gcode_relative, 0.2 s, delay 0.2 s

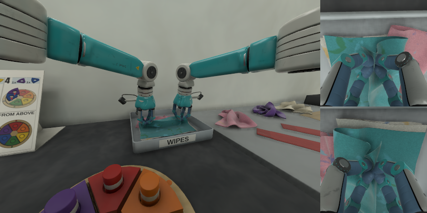R 642 -136 47, 17 3 -99, -84 53 -12, 4, tips 0 -12 121, 5 0 120, 0 6 121, -6 0 120. L 609 28 50, 17 4 -98, 52 85 12, 4, tips 0 10 120, 7 0 119, 0 -8 120, -9 0 121. Base. Camera 171 -6 240, 96 -6 -27, -7 -100 0

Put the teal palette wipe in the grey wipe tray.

T1 G91 G1 X-1.4 Y0.7 Z0.0 A-0.2 B2.8 C0.0 S0.0
T2 G91 G1 X-0.2 Y-2.5 Z2.0 A-0.8 B2.2 C0.2 S0.0
